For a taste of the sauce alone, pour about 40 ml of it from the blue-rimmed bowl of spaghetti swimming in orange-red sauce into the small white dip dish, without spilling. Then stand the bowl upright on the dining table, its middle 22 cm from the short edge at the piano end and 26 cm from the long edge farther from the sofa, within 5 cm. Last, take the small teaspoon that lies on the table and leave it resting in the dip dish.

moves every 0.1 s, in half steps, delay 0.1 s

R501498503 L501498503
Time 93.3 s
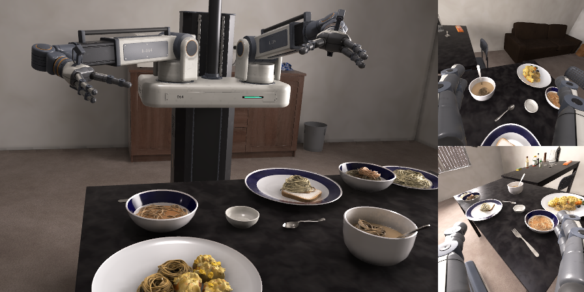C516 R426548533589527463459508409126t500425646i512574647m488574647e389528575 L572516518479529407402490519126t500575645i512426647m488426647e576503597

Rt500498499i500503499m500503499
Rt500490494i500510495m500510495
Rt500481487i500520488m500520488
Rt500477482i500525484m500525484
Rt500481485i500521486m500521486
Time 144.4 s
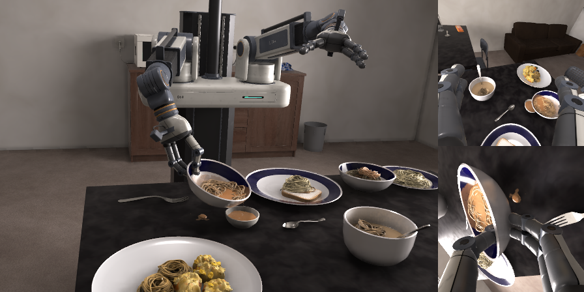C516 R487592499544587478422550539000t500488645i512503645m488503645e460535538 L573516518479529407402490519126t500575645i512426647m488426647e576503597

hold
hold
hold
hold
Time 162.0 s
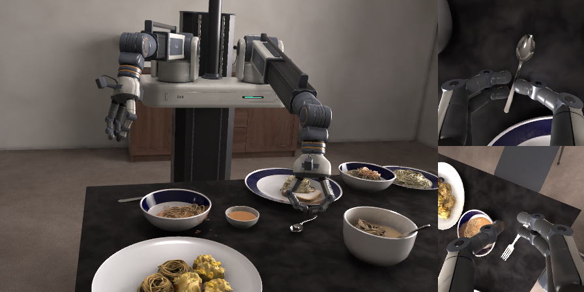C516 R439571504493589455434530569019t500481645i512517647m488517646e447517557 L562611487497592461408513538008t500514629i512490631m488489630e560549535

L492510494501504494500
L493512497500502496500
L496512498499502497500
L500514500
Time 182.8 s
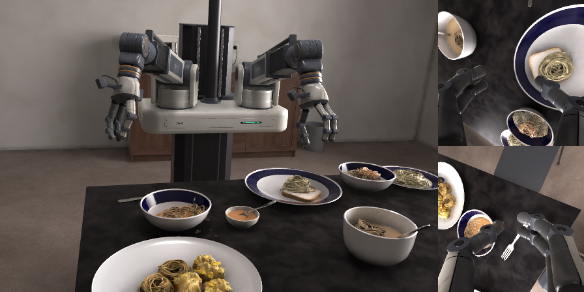C516 R439571504493589455434530569019t500481645i512517647m488517646e447522557 L569571519512592462455539580070t500544644i512457645m488457645e558520566

hold
hold
hold
hold
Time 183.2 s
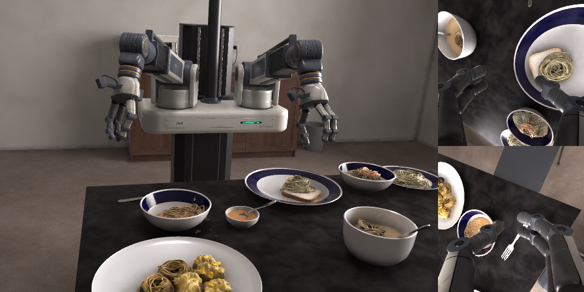C516 R439571504493589455434530569019t500481645i512517647m488517646e447522557 L569571519512592463455539580070t500544644i512457645m488457645e558520566

hold
hold
hold
hold
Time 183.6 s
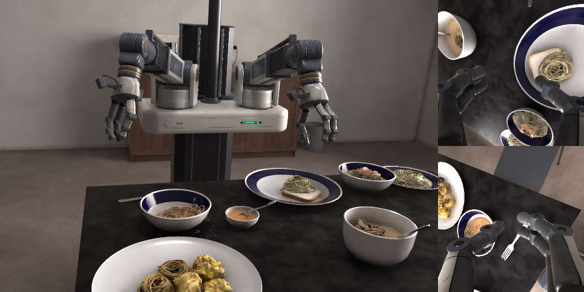C516 R439571504493589455434530569019t500481645i512517647m488517646e447522557 L569571519513592463455539580070t500544644i512457645m488457645e558520566

hold
hold
hold
hold
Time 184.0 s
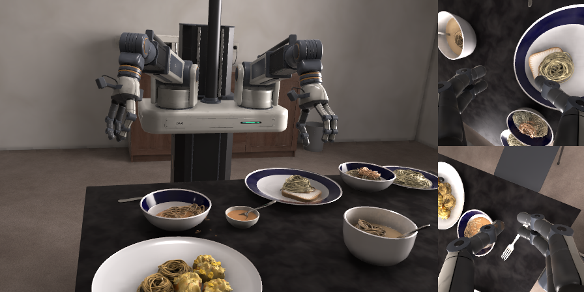C516 R439571504493589455434530569019t500481645i512517647m488517646e447522557 L569571519513592463455539580070t500544644i512457645m488457645e558520566

done
